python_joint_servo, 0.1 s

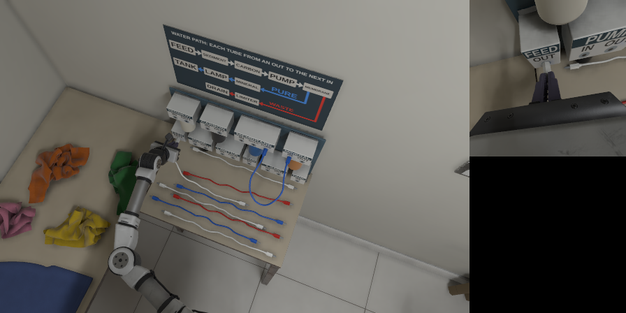R joints -69 88 88 70 86 47 9, 916 337 85, 70 -9 -71, -13 -99 0, 4. Torso joints 547. Base. Camera 302 -85 1535, 39 10 -91, 24 -97 -1
arm.servo_j([-1.209, 1.533, 1.528, 1.219, 1.509, 0.821, 0.163])
arm.gripper.move(0.004)
torso.move(0.547)
base.move(0.000, 0.000, 0.000)

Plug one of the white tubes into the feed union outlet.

arm.servo_j([-1.223, 1.526, 1.530, 1.240, 1.517, 0.803, 0.156])
arm.gripper.move(0.019)
base.move(0.000, 0.000, -0.001)
